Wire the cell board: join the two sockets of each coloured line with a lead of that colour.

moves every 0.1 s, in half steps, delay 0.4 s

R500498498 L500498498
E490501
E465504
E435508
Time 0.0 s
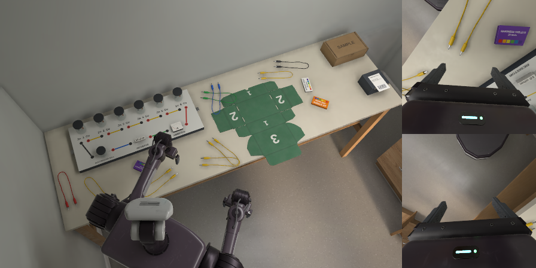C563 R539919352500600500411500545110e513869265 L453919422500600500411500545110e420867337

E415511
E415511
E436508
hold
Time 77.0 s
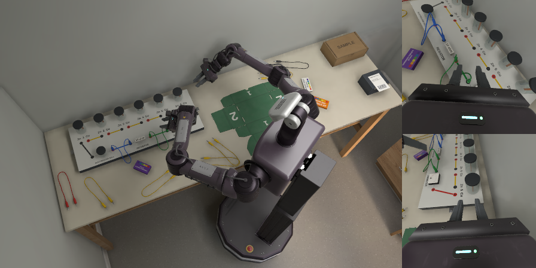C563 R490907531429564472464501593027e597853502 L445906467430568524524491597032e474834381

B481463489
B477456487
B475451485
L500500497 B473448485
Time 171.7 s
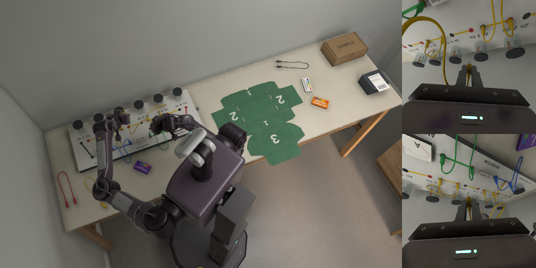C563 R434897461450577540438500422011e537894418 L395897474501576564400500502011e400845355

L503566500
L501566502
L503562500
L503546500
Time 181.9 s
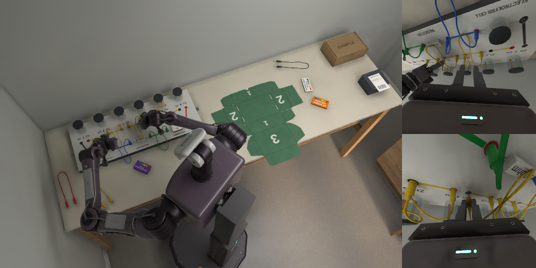C563 R413926484450576540437500422011e528886440 L380904444502577564400500503020e390850325

R502528499
R502536499
R503538497
R504540499
R504540499
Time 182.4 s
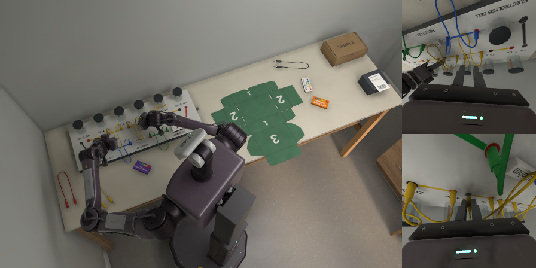C563 R413928484449576541437500422011e529886440 L381904444502577564400500503020e390850326

R504530499
R504522499e491498502
R504512499
R504502499
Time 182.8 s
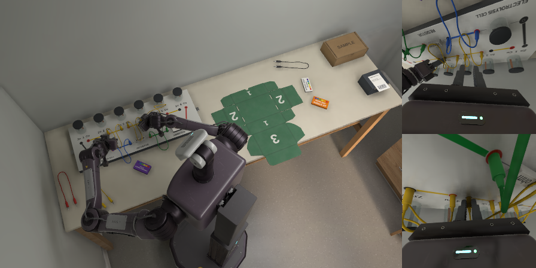C563 R413929484448574542437500422011e529886441 L381904444502576564400500503020e391850326

R503494497
R503492497
hold
hold
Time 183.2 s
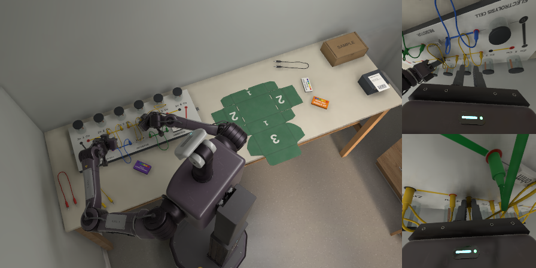C563 R413929484449576541437500422011e529886441 L380904445502577564400500503020e391850326

hold
R502496499
R502498499500500500510
R502498499500500500509
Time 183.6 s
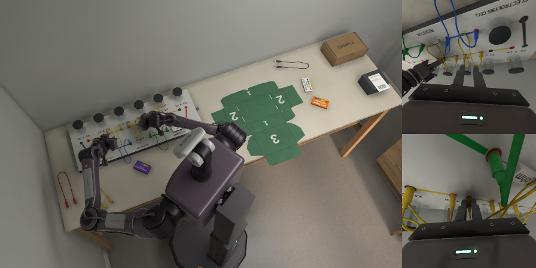C563 R413929484450577540437500422011e529886441 L380904445502577564400500503020e390850325

hold
hold
hold
R503500497
R503498497 L503498497
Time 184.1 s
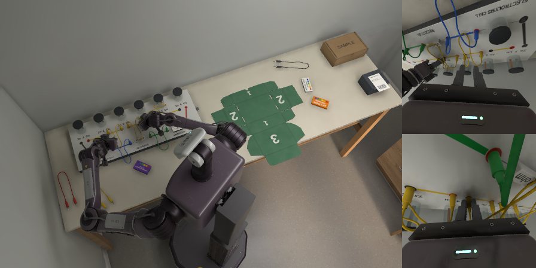C563 R413929484450577540437500422011e528886441 L380904444502577564400500503020e390850325

R506488495 L511498491
R511472491 L520498481
R522444482 L533498471
R528422477 L540498467
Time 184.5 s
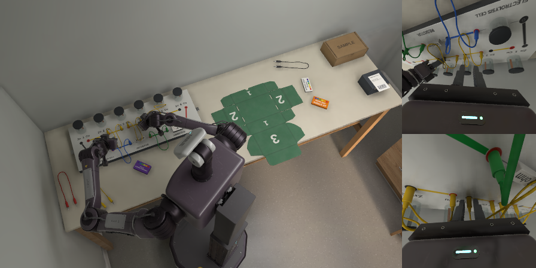C563 R413929484450577540437500422020e528886441 L380904444502577564400500503020e390850325

R525428477 L530498476
R516450482502496499500 L512500490
R501476492507482492500
R489496499512464483512
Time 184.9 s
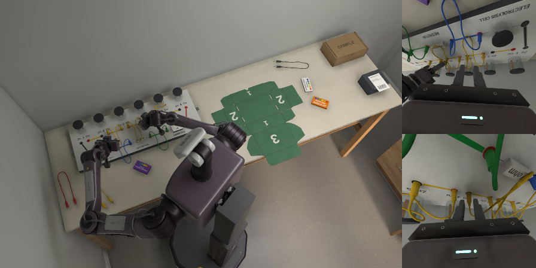C563 R416920481450577540437500422020e531887438 L386904440502577564400500502020e390851319

R481506502521444475500
R478506505527426470500e459476541
R477508506529418472500
R475508507528416475500
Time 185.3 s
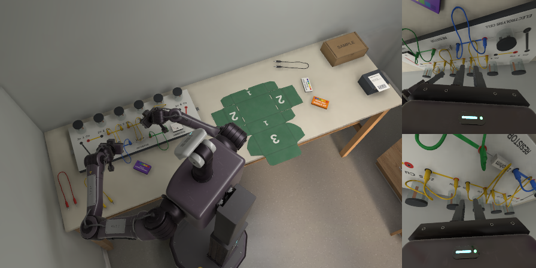C563 R418911478449577538446505416020e528888436 L388904438502577564400500502020e391851318

R477508506529414479500
R478506505530412480500
R484504500531412485500
R490502498530414489500
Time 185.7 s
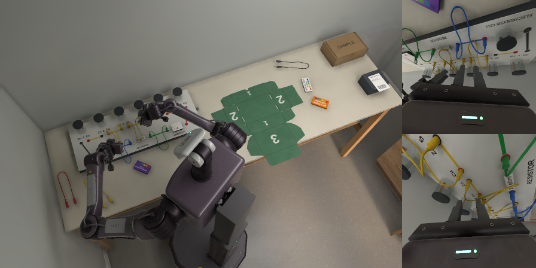C563 R412914480448582525502531405032e520882446 L388904438502577564400500503020e391851318

R495500494529414492500
R497496490530412496500
R500494487528412500500
R503494485528410503500
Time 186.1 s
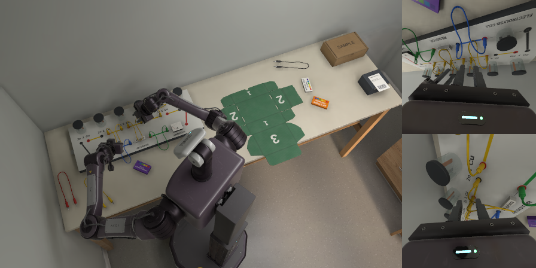C563 R408915481448585509564546438032e515872456 L388904438502577564400500503020e391851318

R506492482529410507500e483474514
R509490480529412510500
R514488473530412514500
R519484472528412519500e501468520
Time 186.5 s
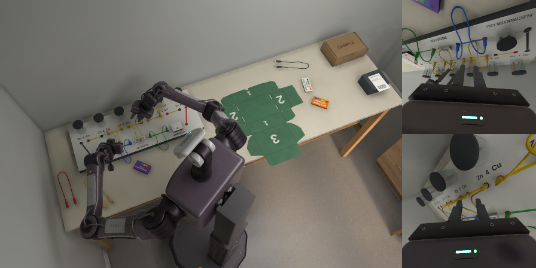C563 R407915479449586493586551503032e513864462 L388904438502577564400500503020e391851318

R523482468525412521500e505464522
R526480466526414525500e509464524
R528482465525414528500e513460523
R526482466525414531500e509450524
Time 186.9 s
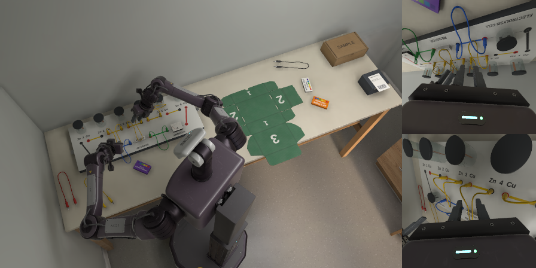C563 R409913474451585478556550566032e513859466 L388904438502577564400500503020e391851318

R523482468523416535500e502458519
R519486472522418536500
R511490478520418540500e481468505
R507492484520420543500e474454509
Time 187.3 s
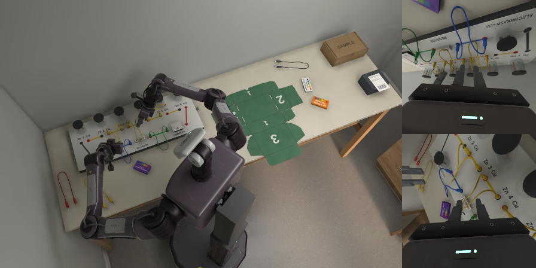C563 R414910468454582465501540592032e516852470 L388904438502577564400500503020e391851318

R505494491518430542500e472454507
R503496495513444536500e470458504
R502498496508466522500
R502498499502486509500e482484497
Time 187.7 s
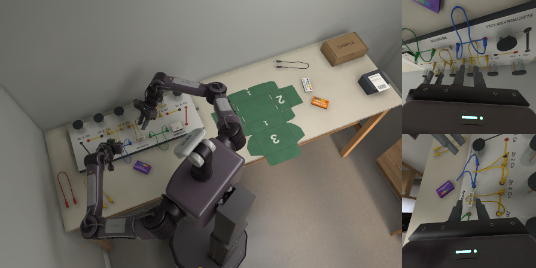C563 R418907462460576448430511571032e515841474 L388904438502577564400500503020e391851318

hold
hold
hold
hold
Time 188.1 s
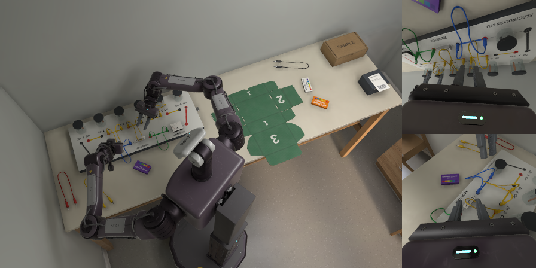C563 R418906461463572441410488542032e512835475 L388904438502577564400500503020e391851318

hold
R503500495
hold
R502498496501500502500
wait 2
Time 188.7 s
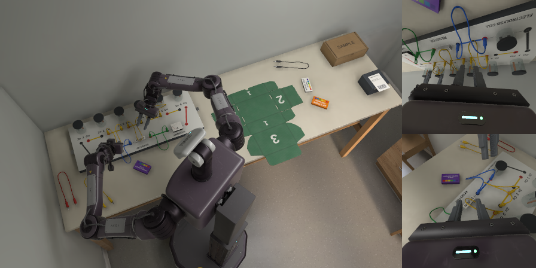C563 R418906461463571440410488541032e512835475 L388904438502577564400500503020e391851318

B500500501
B500502508
B500505520
B499509535
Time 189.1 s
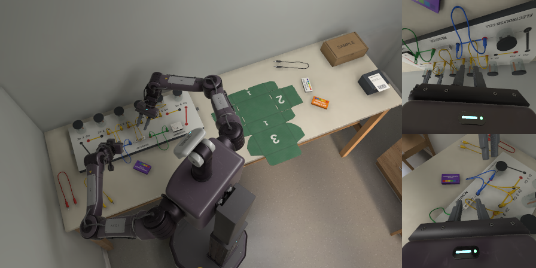C563 R418906461463571441410487541032e513835475 L388904438502577564400500503020e391851318

B498513548
B498515558
B498517565
B498518569
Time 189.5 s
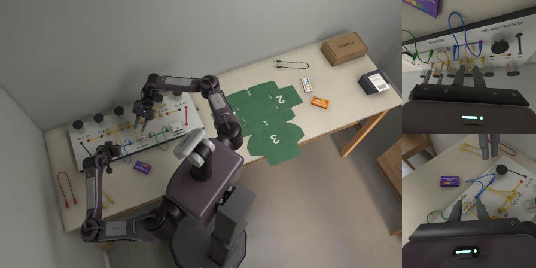C563 R411907455466571438408487536032e504835473 L382904430498577564400500497020e391851310

B497518570
B497517569
B498516564
B499514555
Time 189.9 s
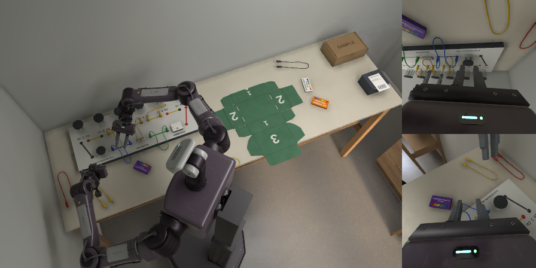C563 R390906430478571434403487519032e483835466 L366904401487577563402500480020e395851288

B499512544
B499508532
B499504517
hold
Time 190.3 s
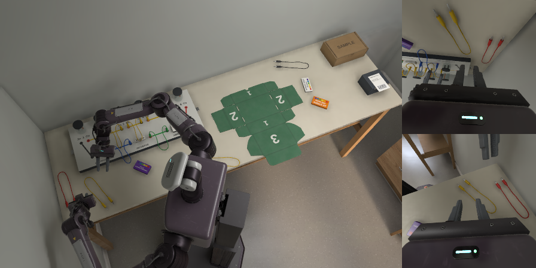C563 R371906394493572431401488497032e450835448 L354904360473576559409500458020e409851254

hold
hold
hold
hold
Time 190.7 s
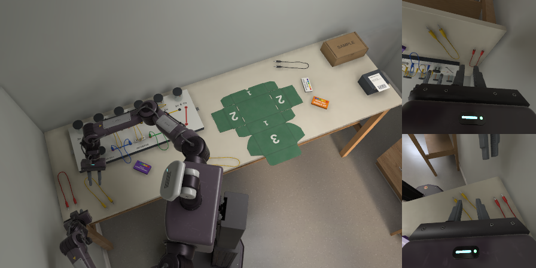C563 R367906383497572430401488491032e443835442 L353904348470576557412500453020e414851246

hold
hold
hold
hold
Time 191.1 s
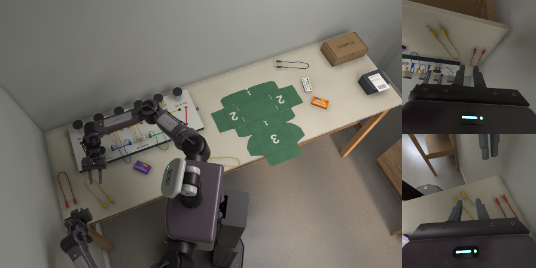C563 R367906384497571430401487491032e443835443 L353904350470577557412500453020e414851246

R504504497497494494500
R503512495492488487500e449480452
R501526492489484484500e433478424
R499538496489482484500e426494399
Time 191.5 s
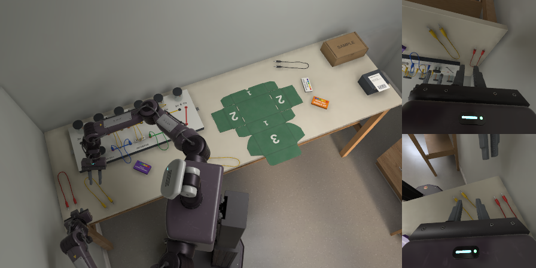C563 R367906384497572430401487491032e443835442 L353904349470577557412500453020e414851246

R499546496494486489500e444512408
R501554496497492496500e472528440
R507558495e488536462
R508550497e495536472
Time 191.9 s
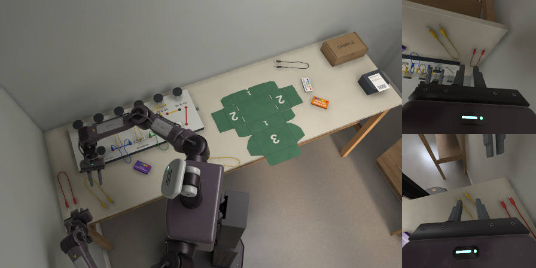C563 R367913383514565426402498480032e431832428 L353904349470577557412500453020e414851246

R504532497e497526480
R504516499e498514490
R504504497e499508492
Re498508490
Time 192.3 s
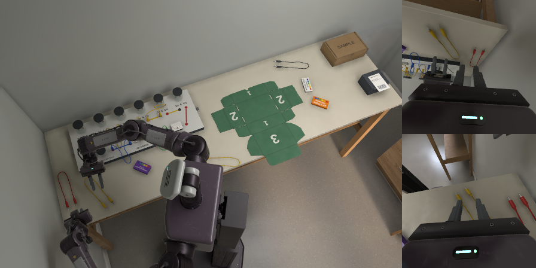C563 R367925382518564425403499476032e427838420 L353904349470577557412500453020e414851246

hold
hold
R504498499
hold
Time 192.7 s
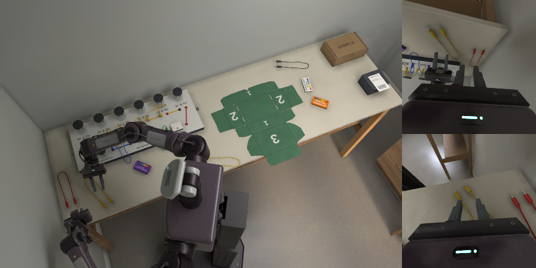C563 R367927382518564425403500477032e427839419 L353904349470577557412500453020e414851246

hold
R507500495
R508506487e500504498
R512514472
R516522459
R516530449
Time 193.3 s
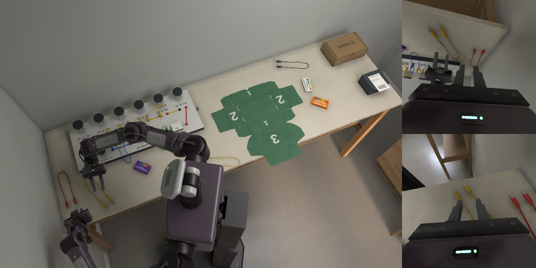C563 R367927382517564425403500477032e427839419 L353904349470577557412500453020e414851246

R516532447
R516530451
R514524459
R510512476
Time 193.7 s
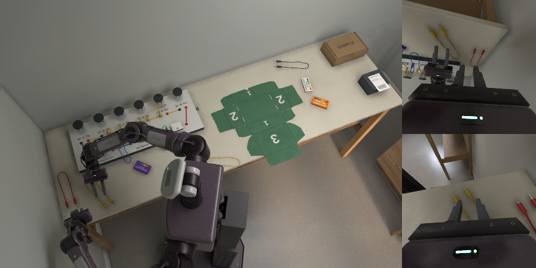C563 R369932375518564425403500477032e428840420 L353904349470577557412500453020e414851246

R507504491
hold
R504500499500500500468
hold
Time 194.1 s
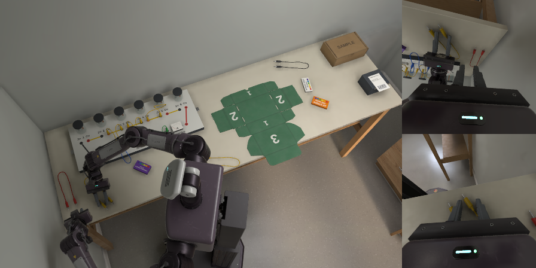C563 R371938365518564425403500477032e428844417 L353904349470577557412500453020e414851246

hold
hold
hold
hold
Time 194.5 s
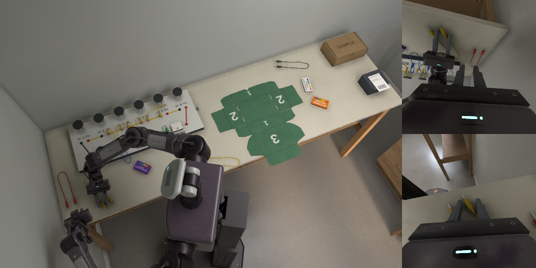C563 R371938365518564425403500477032e428845416 L353904349470577557412500453020e414851246

hold
hold
R502492498 L504498499495508509500
R502478498 L508500499487518520507
